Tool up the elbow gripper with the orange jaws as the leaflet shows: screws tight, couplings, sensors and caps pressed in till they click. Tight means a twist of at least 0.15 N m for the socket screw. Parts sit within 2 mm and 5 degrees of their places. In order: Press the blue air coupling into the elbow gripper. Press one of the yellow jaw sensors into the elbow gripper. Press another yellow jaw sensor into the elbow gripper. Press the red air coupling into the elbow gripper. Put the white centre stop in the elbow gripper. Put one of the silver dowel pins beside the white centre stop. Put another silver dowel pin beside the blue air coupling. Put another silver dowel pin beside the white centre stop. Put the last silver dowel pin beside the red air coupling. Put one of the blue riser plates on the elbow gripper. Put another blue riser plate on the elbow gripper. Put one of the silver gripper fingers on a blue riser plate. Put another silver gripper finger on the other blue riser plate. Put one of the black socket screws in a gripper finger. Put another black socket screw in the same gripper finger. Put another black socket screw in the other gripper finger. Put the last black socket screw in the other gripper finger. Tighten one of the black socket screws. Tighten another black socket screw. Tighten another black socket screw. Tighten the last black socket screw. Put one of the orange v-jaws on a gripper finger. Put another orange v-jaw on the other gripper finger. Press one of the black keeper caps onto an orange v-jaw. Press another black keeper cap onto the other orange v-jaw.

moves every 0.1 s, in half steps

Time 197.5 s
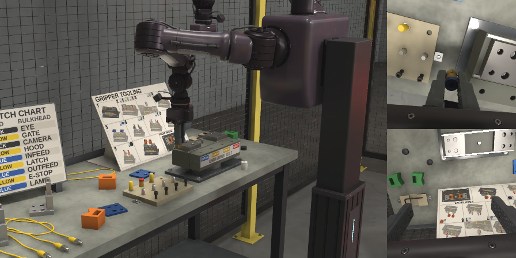C515 R510566775500600500438500421110e586489769 L492630705500600500547500588015e472535638

L593482536500486498500e512476575
L580500530500488498500e513492571
L560516524500492500500
L537526513500496500500
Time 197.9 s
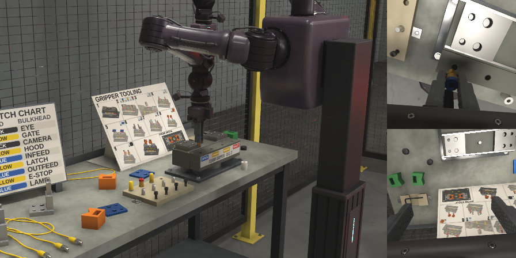C515 R510566775500600500438500421110e586489768 L508632711500600500541500591015e474533652

L518524507
L506514501
hold
hold
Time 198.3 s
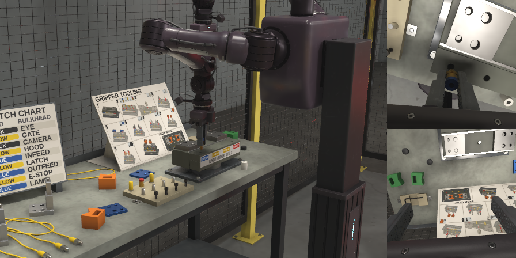C515 R510566775500600500438500421110e586489768 L509635712500600500540500591015e474535655

L502500498
hold
L502500498500498500500
L500498498
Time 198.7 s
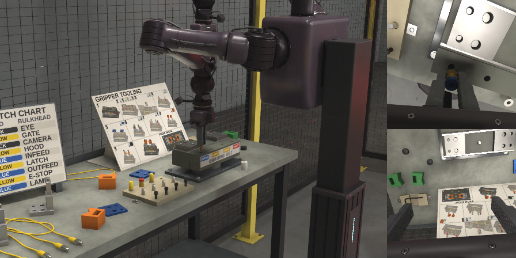C515 R510566775500600500438500421110e586489768 L509635712500600500540500592015e474535655

L498498498
L496500501
L500504500
L502508498
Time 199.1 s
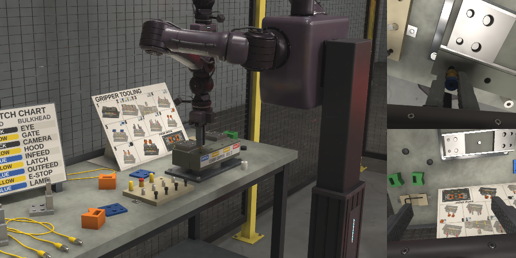C515 R510566775500600500438500421110e586489768 L508636712500600500540500592015e474535655

L502508498
L502508500
L502508500
L502508500
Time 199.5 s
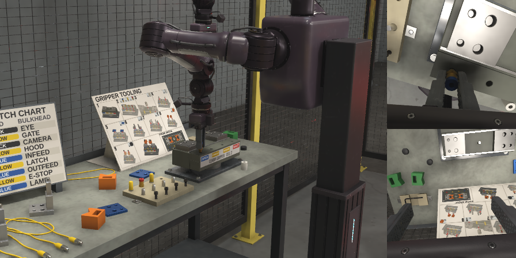C515 R510566775500600500438500421110e586489768 L508638712500600500540500592015e474537655

L502508500
L502508498
L502510498
L502512498
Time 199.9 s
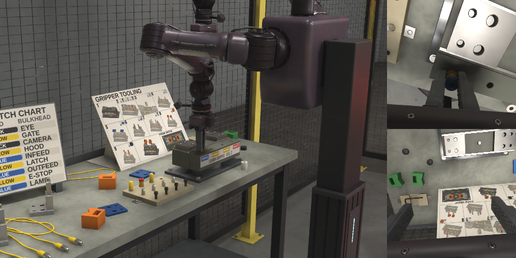C515 R510566775500600500438500421110e586489768 L508639712500600500540500592015e474538655

L502514498
L502514498
L502518498
L502520498
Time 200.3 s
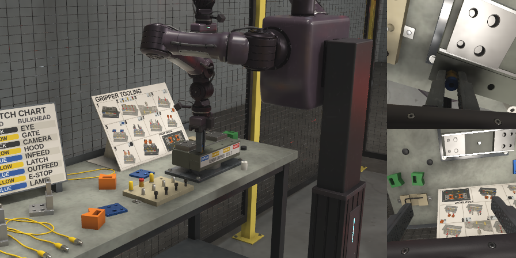C515 R510566775500600500438500421110e586489768 L508641712500600500540500592015e474538656

L502522498
L502518498
L500500500500500500500
hold
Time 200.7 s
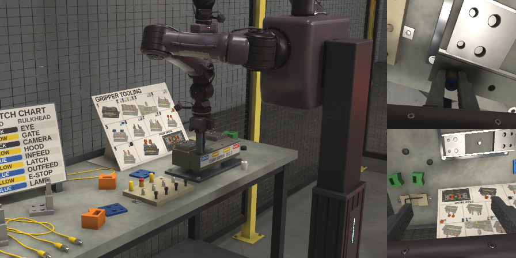C515 R510566775500600500438500421110e586489768 L508641712500600500540500592015e474539656

L502500500
hold
hold
hold
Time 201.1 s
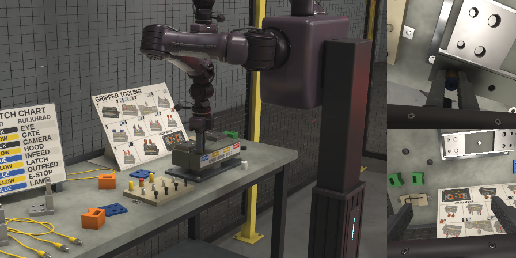C515 R510566775500600500438500421110e586489768 L508641712500600500540500592015e474539656

L502500500500500500516
hold
hold
hold
L502498498
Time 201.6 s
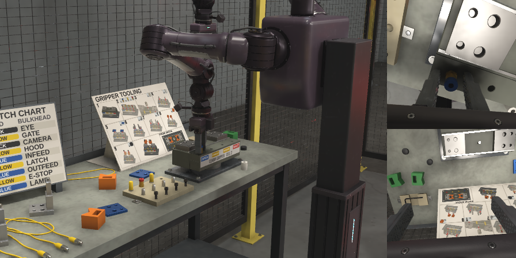C515 R510566775500600500438500421110e586489768 L508641712500600500540500592031e474539656

L502486498
L502470498
L499458496
L495454495500498500500
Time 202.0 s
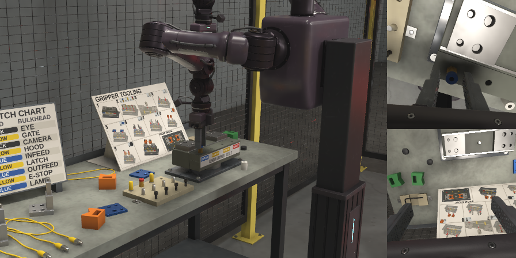C515 R510566775500600500438500421110e587489768 L508635712500600500540500592031e474536654

L478464484500492500500
L458476474500484500500
L439488462500474500500
L425498454500464500500
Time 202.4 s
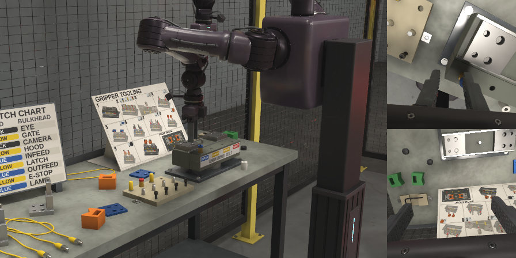C515 R510566775500600500438500421110e586489768 L501630708500600500531500595031e472533644

L422506451500458500500e496502431
L422510451500456500500e499506437
L425516454500454500500e502508442
L425524454500454500500
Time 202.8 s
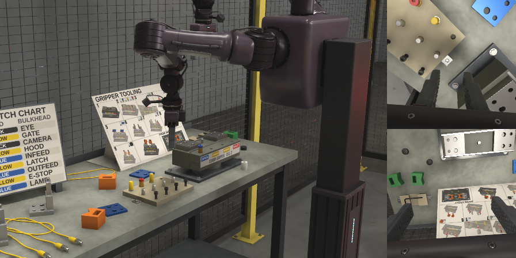C515 R510566775500600500438500421110e586489768 L481632696501600500495500600031e472535629

L432532459500458502500
L442540465500464502500
L458548474498472500500
L474550483500480500500
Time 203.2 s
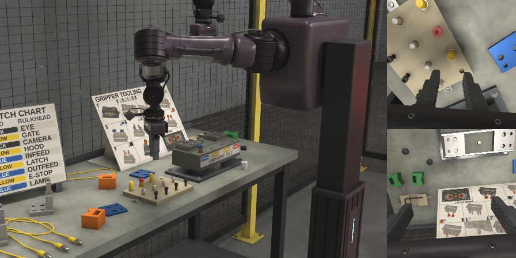C515 R510566775500600500438500421110e586490768 L467641688501600500467500594031e473539622

L488542492500488502500
L497532496500494502500
L502518500
hold
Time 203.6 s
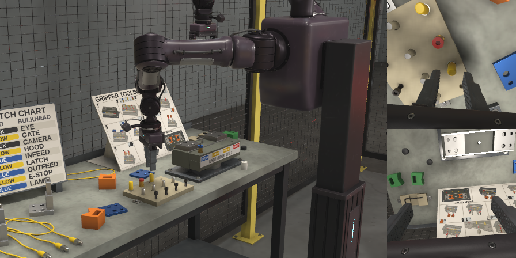C515 R510566775500600500438500421110e587490768 L465649687500600500462500592031e472543623

hold
L504512501
L507528503
L507538503498502500500
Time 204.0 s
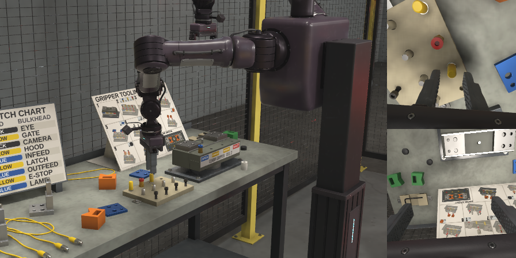C515 R510566775500600500438500421110e586490768 L466651687500600501462500592031e472545624

L504538501
L504530499
L504520499
L502510502
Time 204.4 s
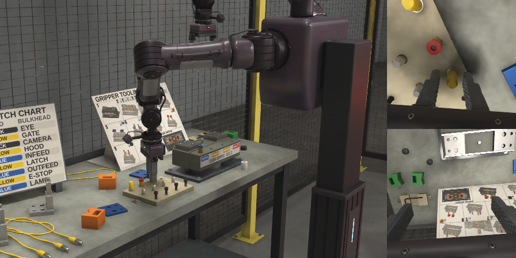C515 R510566775500600500438500421110e586490768 L466659688500600499463501593031e472548627

hold
hold
L504498499500500500469
hold
hold
